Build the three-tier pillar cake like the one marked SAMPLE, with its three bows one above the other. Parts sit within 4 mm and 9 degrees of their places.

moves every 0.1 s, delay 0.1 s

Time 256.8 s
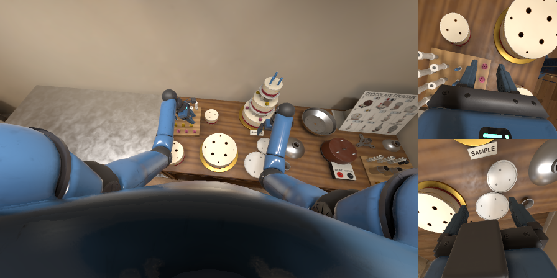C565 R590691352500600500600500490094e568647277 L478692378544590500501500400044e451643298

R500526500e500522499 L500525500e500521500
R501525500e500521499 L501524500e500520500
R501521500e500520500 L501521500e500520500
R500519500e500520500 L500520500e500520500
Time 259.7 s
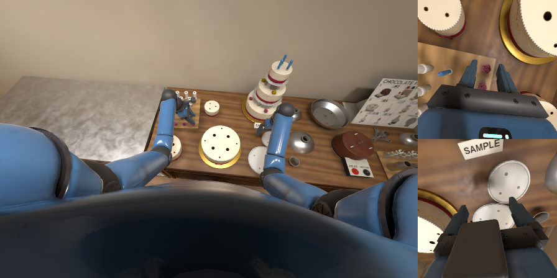C565 R590691352500600500600500490094e567647277 L477693378544590500501500400044e451643298

L498523498
L499524499
L500520499
L500514500500500500477
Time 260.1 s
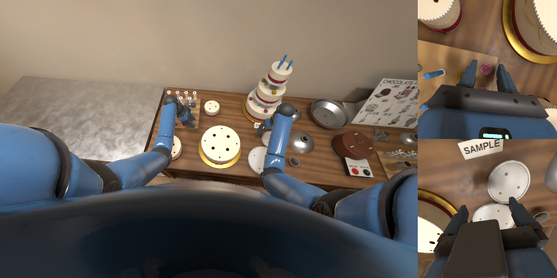C565 R590690352500600500600500490094e567647277 L477702378544590500501500400044e451643298

L500508500
L500503500
L500501500
hold
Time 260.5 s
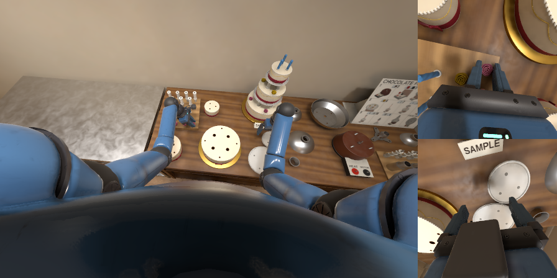C565 R590691352500600500600500490094e567647277 L477705378544590500501500400026e451643299

hold
L500500500500500500495
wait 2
L500488499
L501476498
L507467490
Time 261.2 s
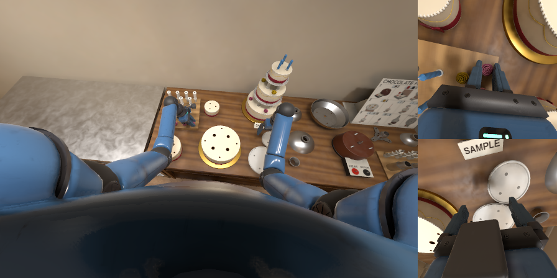C565 R590691352500600500600500490094e567647277 L477700377544590500501500400026e451643297

L514465480
L520470469
L525476463
L527479460
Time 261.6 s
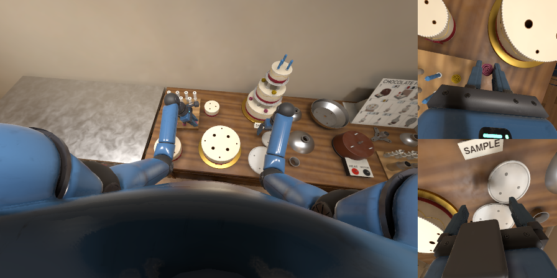C565 R590691352500600500600500490094e567647277 L484688368544590501501500400026e453646290

L527480460
L527483459
L527486459
L528489458
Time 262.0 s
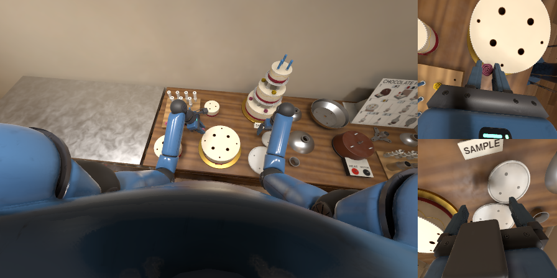C565 R590691352500600500600500490094e567647277 L496680350543590501501500400026e454650277

L529492457
L529496457
L529499458
L528501458
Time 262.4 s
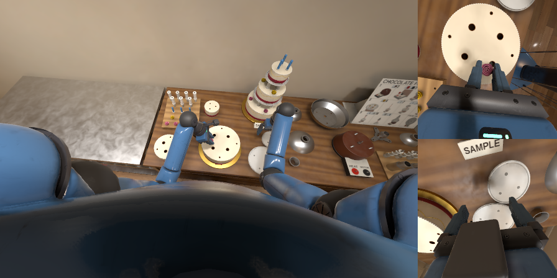C565 R590691352500600500600500490094e567647277 L508677332543590500501500400026e454652264

L527502460
L520507469
L513512480
L506509491
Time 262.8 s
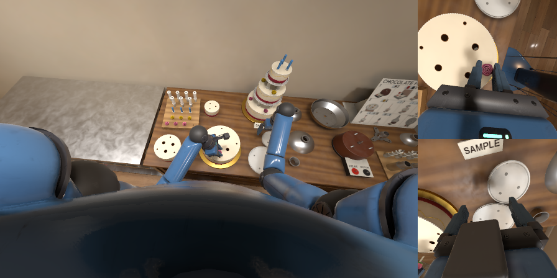C565 R590690352500600500600500490094e567647277 L519679317544590500501500400026e450653256

hold
hold
hold
hold
hold
